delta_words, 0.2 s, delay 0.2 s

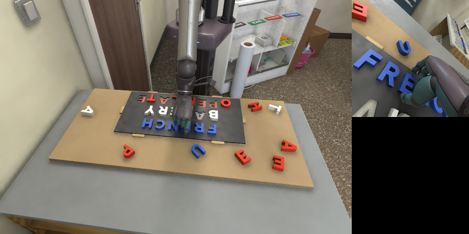R 33 638 572, 0 100 0, -13 0 -99, 31, tips 15 14 124, 15 73 125, 7 45 63, -10 42 56, -22 42 51. Base. Camera 682, -1 71 70, 100 2 0

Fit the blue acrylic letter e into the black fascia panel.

R up 2 open 6t500495500i500505500m500500500r500500500l501499501 B500500500
